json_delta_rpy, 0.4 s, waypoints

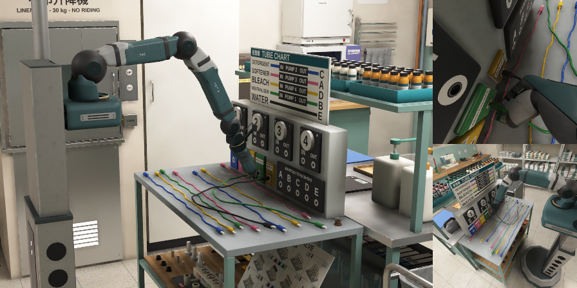R 698 70 55, 48 59 -65, 0 -74 -67, 7, tips 14 32 124, 16 64 125, 7 45 62. Camera -389 -2023 707, 40 89 -22, 91 -41 0

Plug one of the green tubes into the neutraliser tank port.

{"arm": {"position": {"x": -11.6, "y": 1.0, "z": -0.9}, "rotation": {"roll": 0.7, "pitch": -1.7, "yaw": -1.3}, "grip": 0.11, "thumb": {"thumb_x": 1.0, "thumb_y": -3.6, "thumb_z": 0.0}, "index": {"index_x": -0.5, "index_y": 0.7, "index_z": 0.0}, "middle": {"middle_x": 0.0, "middle_y": -1.4, "middle_z": 6.5}}}
